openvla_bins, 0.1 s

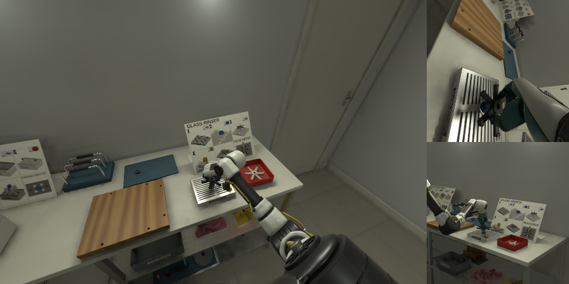R -6 190 802, 6 59 81, -98 -12 17, 18, tips 14 24 124, 15 69 125, 7 45 63, -10 43 56, -22 42 51. Base. Head -36 36. Camera 705, 0 -81 -59

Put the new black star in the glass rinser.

128 130 129 128 128 128 8 128 128 128 128 128 128 128 128 128 128 128 128 128 128 128 128 128 128 128 128
